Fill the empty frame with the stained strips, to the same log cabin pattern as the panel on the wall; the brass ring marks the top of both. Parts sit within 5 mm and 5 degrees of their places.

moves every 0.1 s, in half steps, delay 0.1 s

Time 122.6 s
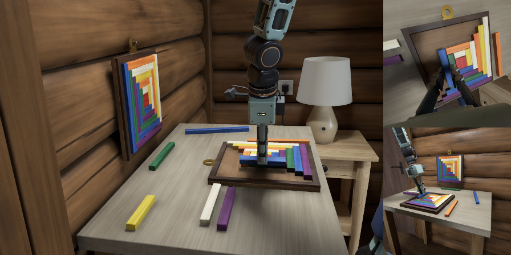C518 R543587452506596527522472594019e567437418

R504520502
R504514505
R503506506
R503502504
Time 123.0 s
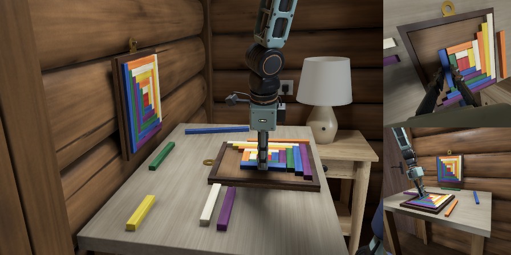C518 R544590452505596527522473594019e564440417

R501500498
R499500497
R499500497500500500510
R500500500500500500507
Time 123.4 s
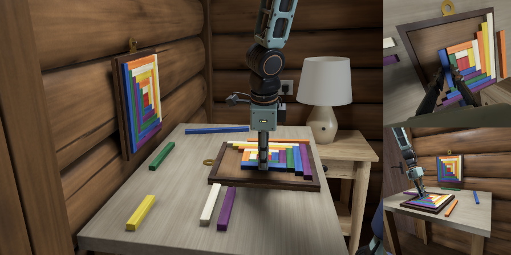C518 R544590452505596527522473594019e564440417

hold
hold
hold
R496488498498498499500
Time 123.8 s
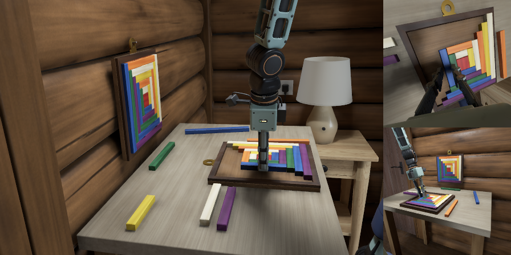C518 R544590452505596527522473594026e564440417

R493476496498496499500
R479476489497488496500
R464484478496478495500
R449490472494472494500e500498530
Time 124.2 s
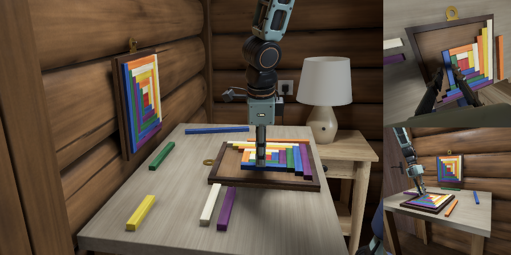C518 R541586450505597526515474595026e566437419

R443496467492468493506e495506534
R441500466490466493500e491512529
R441500466492466493500e488514526
R442500469491466495500e487516525
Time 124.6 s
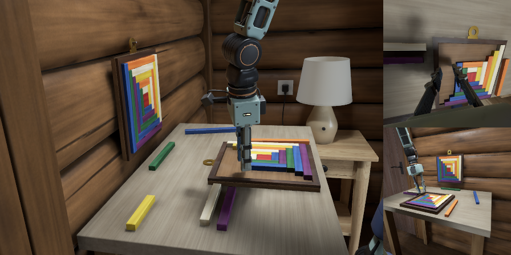C518 R529585444505598521490479597032e565438425

R443500467491466495500e486518522
R443500467493466496500
R441500466493466496500
R440500468493466496500
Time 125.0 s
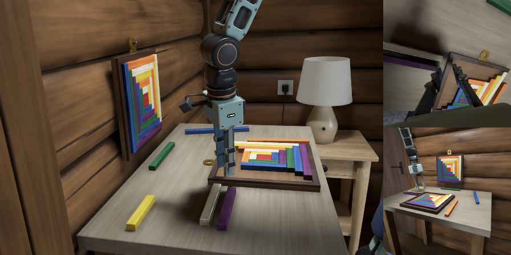C518 R516585436504598517465485592032e562442429

R440502468492466498500
R443502467492466498500
R443500467492466498500
R441500466492464498500
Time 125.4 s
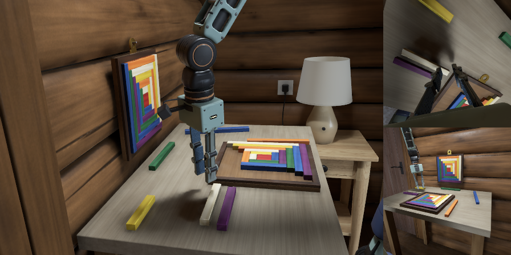C518 R504585429503599513442491581032e558449433

R440500468492464498500
R440500468493466501500
R441500466493466501500
R442502464493466501500
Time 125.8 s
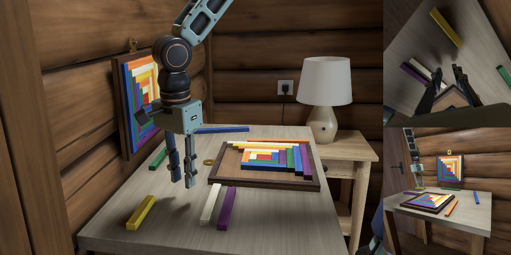C518 R491585422502600508423496563032e554457435

R443502467493466501500
R443502467493464501500
R443502467495464502500
R448506470495470502500
